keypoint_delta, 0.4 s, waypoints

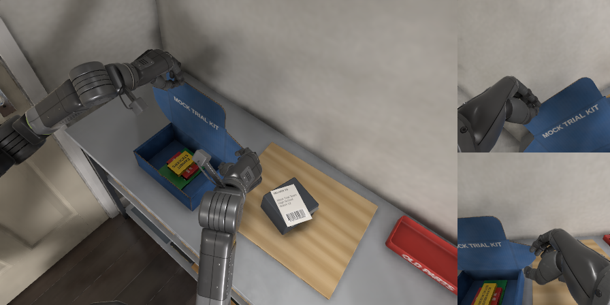R 34 626 420, -28 72 64, 83 -15 53, 32, tips 15 23 124, 21 70 126, 4 70 126, -13 71 122, -27 73 109. L -107 522 585, 38 83 40, -56 55 -62, 0, tips 13 -43 123, 21 -51 126, 4 -51 126, -12 -51 122, -28 -53 109. Base. Camera 856, 3 81 58, 100 -4 0

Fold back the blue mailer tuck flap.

R540509497497473531507486513t500501500i500500500m500500500r500500500l500500500 L533480502491506494491508495t501498499i500502499m500501499r500501500l500499500 B500500500
